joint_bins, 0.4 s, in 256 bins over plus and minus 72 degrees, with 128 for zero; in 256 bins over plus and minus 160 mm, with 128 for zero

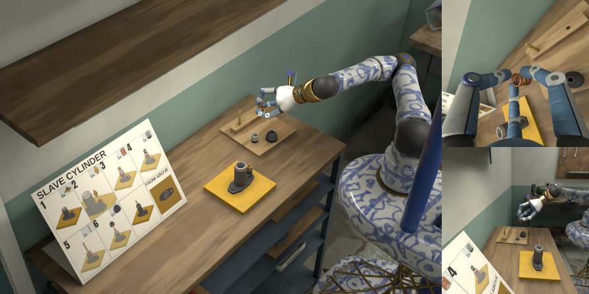R joints 56 88 101 138 49 -71 68, 546 129 172, 77 29 -57, -53 -20 -82, 18, tips 0 -15 144, 17 7 146, -17 6 146. Torso joints 537. Camera -471 1300 1381, 53 -52 -67, -70 -72 0

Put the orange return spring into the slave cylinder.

109 125 128 132 126 122 136 7 128 128 128 128 128 128 128 128 128 127
